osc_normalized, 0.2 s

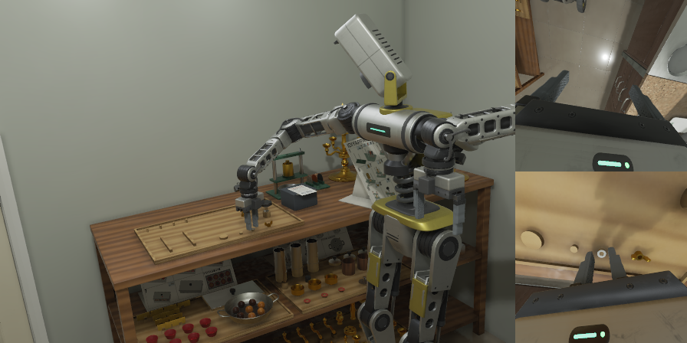R 406 -402 33, 0 1 -100, -92 -38 0, 26. L 286 442 299, 0 0 -100, 0 100 0, 110. Base. Camera 1091 1278 774, -38 -88 -28, -90 42 -9

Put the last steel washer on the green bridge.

[-0.002, 0.001, -0.022, 0.000, 0.000, 0.000, 0.52, 0.000, 0.000, 0.000, 0.000, 0.000, 0.000, -1.00, 0.000, 0.000, 0.000]
